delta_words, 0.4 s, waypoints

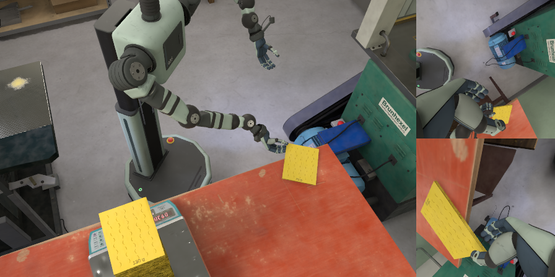R 329 1347 873, 97 1 -23, -3 99 -11, 32, tips 13 17 104, 17 62 105, 4 61 105, -11 62 102. L 284 1127 1177, 65 18 -74, 12 -98 -13, 59, tips 13 -3 104, 18 -75 106, 3 -75 105, -11 -75 102. Camera 1352, 0 83 56, 100 0 0

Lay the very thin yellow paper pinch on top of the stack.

R right 10 near 9 tipaway 0 close 1t500500500i500500500m500499499r500501500 L right 0 tipaway 0 open 1t500500500i500500500m500499500r500500499
